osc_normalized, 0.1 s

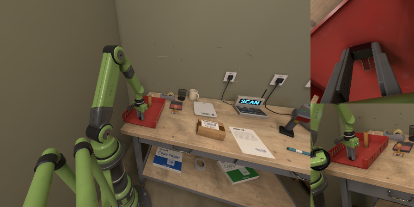R 261 194 10, 0 0 -100, -37 93 0, 31. Camera 45 -402 511, 43 75 -51, 87 -50 0

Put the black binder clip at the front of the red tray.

[0.000, 0.000, 0.000, 0.000, 0.000, 0.000, 1.00]
